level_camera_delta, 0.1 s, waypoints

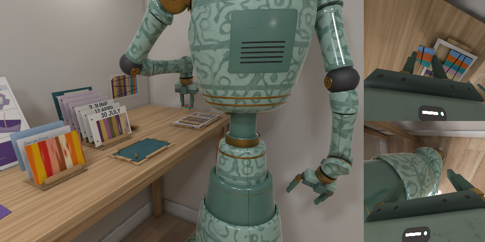R 473 571 856, -32 87 38, 91 39 -14, 110. L 22 274 1242, 2 97 23, 93 6 -36, 39. Base. Camera 1139, -1 28 96, 100 2 0

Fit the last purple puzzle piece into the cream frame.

R500500500500500500500 L550517497477515504495 B500500500
